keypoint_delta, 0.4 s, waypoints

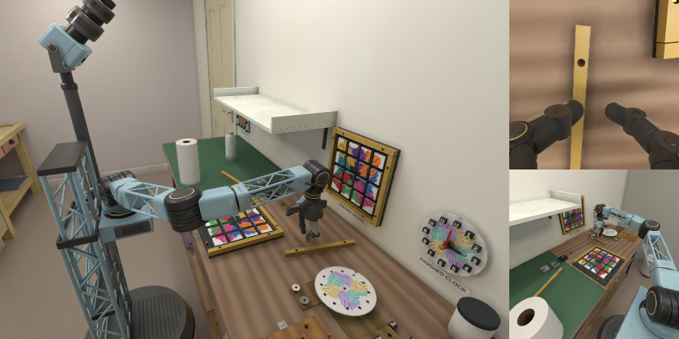R 218 683 866, -2 100 5, -27 -6 96, 24, tips 0 -24 175, 30 124 157, 0 23 178, -30 124 157. Base. Camera 1734, 0 42 91, 100 -1 0

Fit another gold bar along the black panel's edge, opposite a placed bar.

R565520499503499492504500502t500500500i500500500m500500500r500500500 B500500500
